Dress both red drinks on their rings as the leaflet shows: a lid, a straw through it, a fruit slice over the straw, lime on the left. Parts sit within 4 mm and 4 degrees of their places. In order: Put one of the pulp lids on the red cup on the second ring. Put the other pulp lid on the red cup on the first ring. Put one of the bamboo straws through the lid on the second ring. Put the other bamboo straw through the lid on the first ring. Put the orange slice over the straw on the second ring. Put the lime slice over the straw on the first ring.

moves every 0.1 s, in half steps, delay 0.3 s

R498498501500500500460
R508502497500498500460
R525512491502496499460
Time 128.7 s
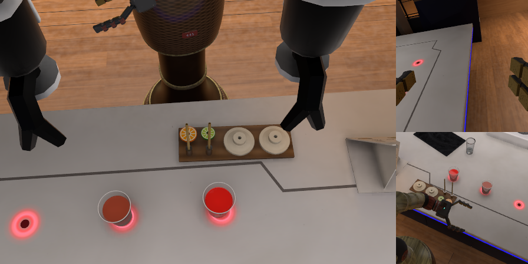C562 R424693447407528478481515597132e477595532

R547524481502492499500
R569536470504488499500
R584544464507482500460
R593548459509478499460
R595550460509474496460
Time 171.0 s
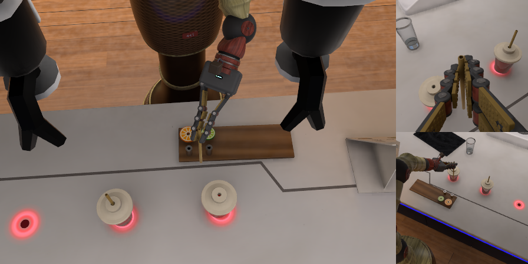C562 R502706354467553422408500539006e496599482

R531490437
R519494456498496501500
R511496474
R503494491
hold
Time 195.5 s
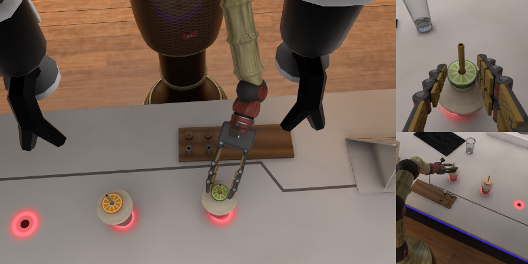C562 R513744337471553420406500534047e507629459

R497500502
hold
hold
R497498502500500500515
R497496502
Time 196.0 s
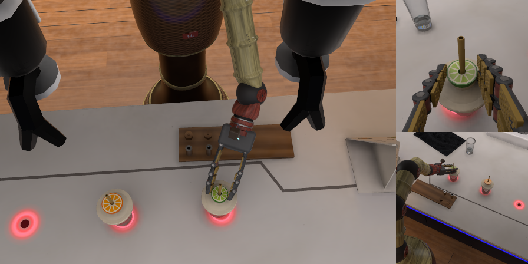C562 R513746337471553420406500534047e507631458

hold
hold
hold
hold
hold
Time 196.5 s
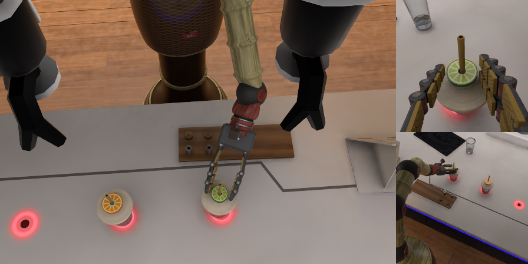C562 R513747337471553420406500534061e507631458

hold
R503488515
R507478529
R512466545
R514460555
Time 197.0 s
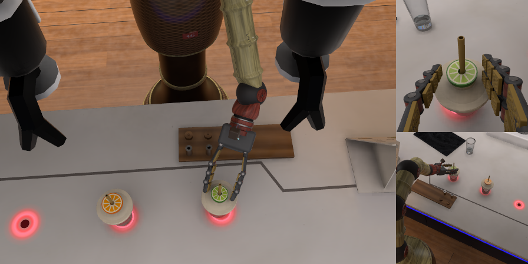C562 R513746337471553420406500534062e507631458

R520450563
R522444571
R522440571
R519440566
R517448556502500499500
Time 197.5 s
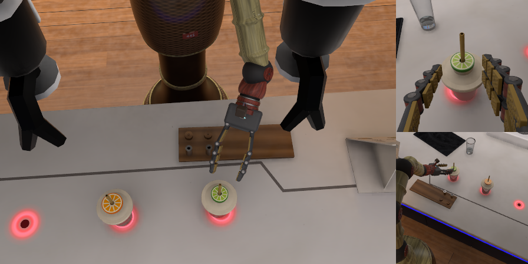C562 R519735352471552420406500534062e509619469

R512458545
R508468531
R504478521
R500488512
hold
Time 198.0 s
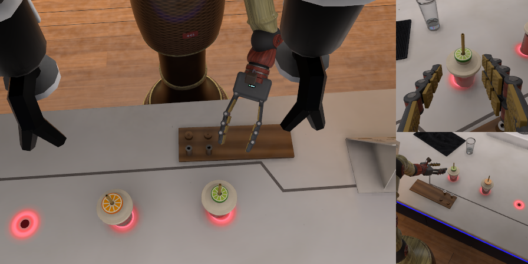C562 R523724365472553420406500534062e509607480

hold
hold
hold
hold
hold
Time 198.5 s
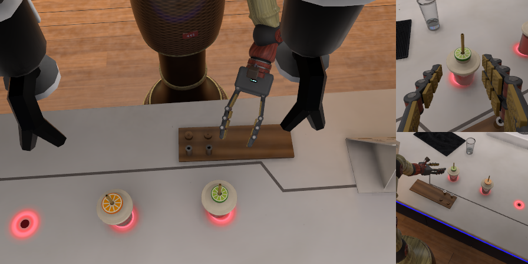C562 R524723367471553420406500534062e509606481

hold
hold
hold
hold
hold
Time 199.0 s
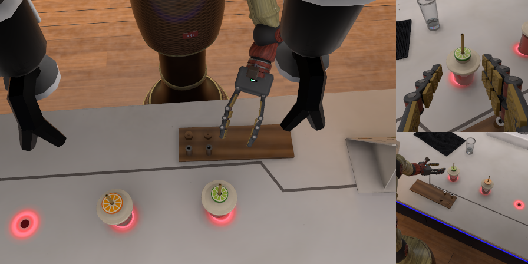C562 R524723367471553420406500534062e509606481

hold
hold
hold
hold
hold
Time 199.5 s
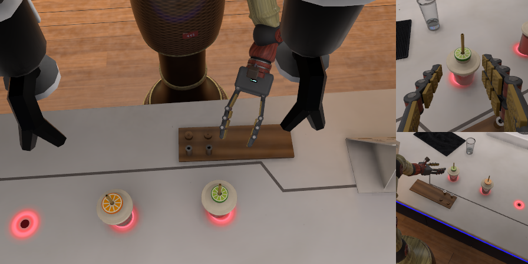C562 R524723367471553420406500534062e509606481

done
